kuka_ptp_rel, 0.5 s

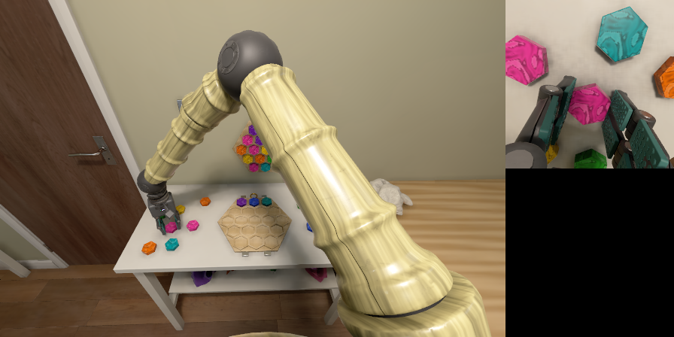R joints 123 -11 38 93 -41 -41 51, 681 192 28, 1 0 -100, -23 97 0, 43. Torso joints 598. Base. Head -13 36. Camera 135 -20 662, 79 -18 -59, -22 -97 0

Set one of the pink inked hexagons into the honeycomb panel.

PTP_REL {A1 2.49, A2 1.78, A3 0.85, A4 1.38, A5 0.94, A6 -1.50, A7 1.77}
GRIP(35.5)
